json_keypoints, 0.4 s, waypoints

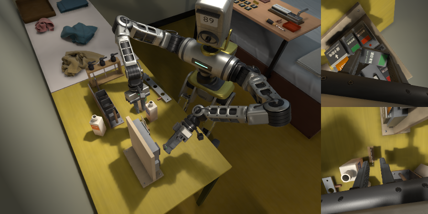R 449 -126 173, 12 22 -97, 97 -24 7, 24. L 532 109 172, 85 -20 -50, 52 49 70, 57. Base. Camera 877 345 995, -48 -38 -79, -62 78 0
{"right": {"points": [434.0, -152.0, 289.2, 427.3, -120.8, 171.4, 470.2, -131.3, 174.5]}, "left": {"points": [430.1, 132.0, 231.1, 551.7, 127.4, 198.5, 511.4, 89.7, 144.7]}, "base": [0.0, 0.0, 0.000]}

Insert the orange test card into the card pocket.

{"right": {"points": [431.8, -141.3, 264.4, 416.8, -117.9, 145.5, 458.6, -132.9, 145.6]}, "left": {"points": [412.7, 121.2, 226.8, 534.3, 94.2, 225.5, 512.0, 79.9, 163.9]}, "base": [-0.1, 0.0, 0.000]}
